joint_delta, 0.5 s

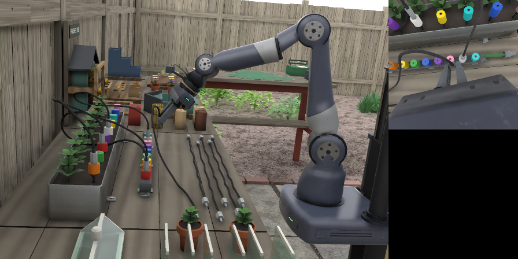R joints 16 19 89 16 36 -37, 581 -114 134, 61 -1 -79, 14 -98 11, 15. Torso joints 388. Base. Camera 626 1259 472, -11 -96 -26, -99 9 7

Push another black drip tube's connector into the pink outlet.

R482548522626368501485 B500500500
